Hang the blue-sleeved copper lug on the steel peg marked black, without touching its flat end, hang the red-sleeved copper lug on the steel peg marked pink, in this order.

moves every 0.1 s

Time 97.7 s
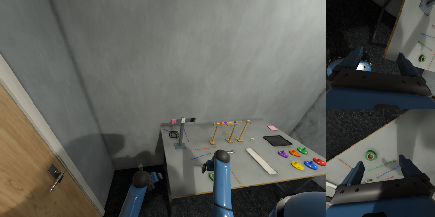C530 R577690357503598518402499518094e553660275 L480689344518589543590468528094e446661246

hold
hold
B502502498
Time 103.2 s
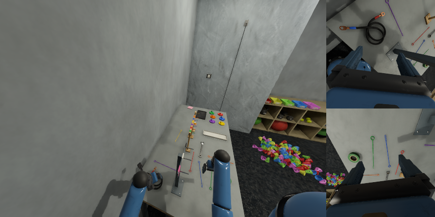C530 R578690357503598518402500518094e553660275 L480689344519589543590467528094e447661246

B506506494
B504504496
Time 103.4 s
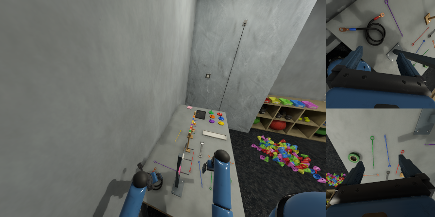C530 R577690357503598518402499518094e553660275 L480689344518589543590468528094e447661246

hold
hold
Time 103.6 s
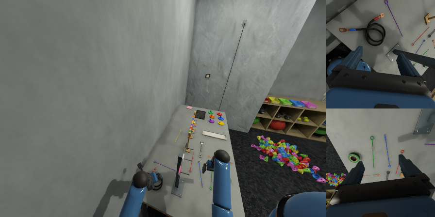C530 R578690357503598518402500518094e553660275 L480689344519589543590467528094e447661246

hold
hold
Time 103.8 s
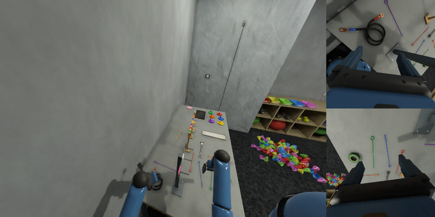C530 R577690357503598518402499518094e552660275 L480689344518589543590468528094e446661247

hold
hold
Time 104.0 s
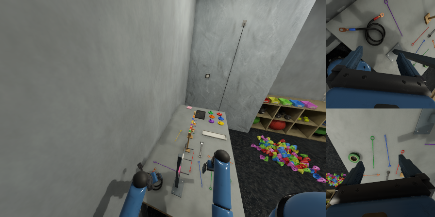C530 R577690357503598518402499518094e552660275 L480689344518589543590468528094e446661247

R499501500 L499501500
R500505500e500506500 L500505500e500506500
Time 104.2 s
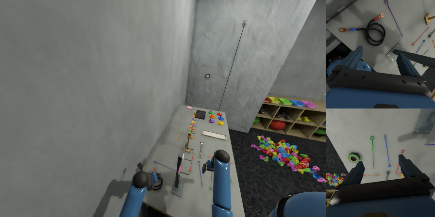C530 R577690357503598518402499518094e553660275 L480689344518589543590468528094e446661246

R500513500e500514500 L500513500e500514500
R501519500e500519500 L501519500e500519500
